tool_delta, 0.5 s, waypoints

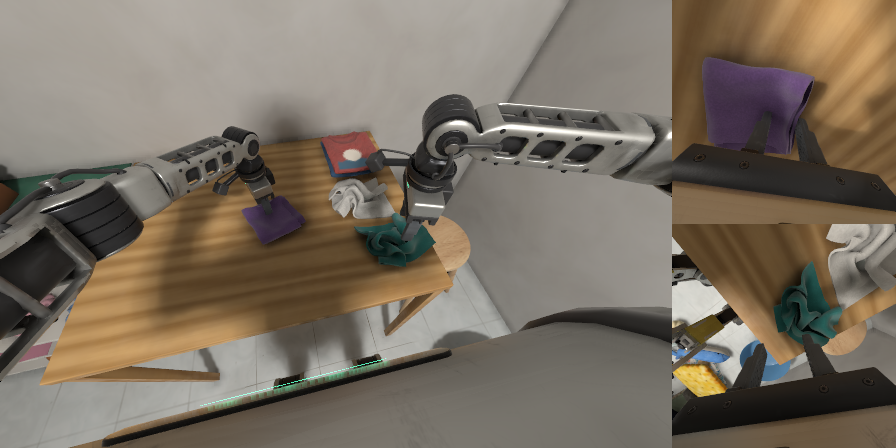R 143 372 264, 0 100 0, 12 0 99, 51. L -206 505 420, -1 100 1, -54 -1 84, 34. Base. Head -12 55. Camera 542, 0 82 57, 100 0 0

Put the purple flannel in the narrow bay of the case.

R500500500 L499534488469500500504 B500500500
